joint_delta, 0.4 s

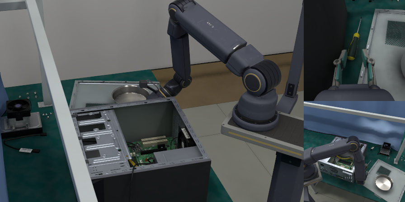R joints 18 67 -14 109 101 62 17, 531 -46 47, 48 60 -64, 72 -69 -10, 42. Camera -169 1217 1068, 38 -75 -54, -88 -47 3

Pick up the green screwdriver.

R487538523472535481488500
